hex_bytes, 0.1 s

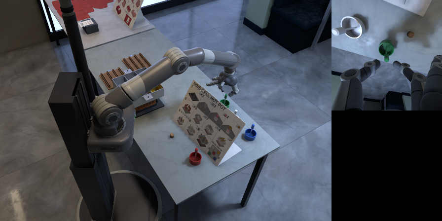R 378 1256 1354, 9 98 15, -75 -3 66, 33, tips 0 -29 176, 30 122 159, 0 27 178, -30 122 160. Base. Camera 2199, 0 73 69, 100 0 0

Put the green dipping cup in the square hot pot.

801801804800800800C88800800800800800800800800800800800800800800800
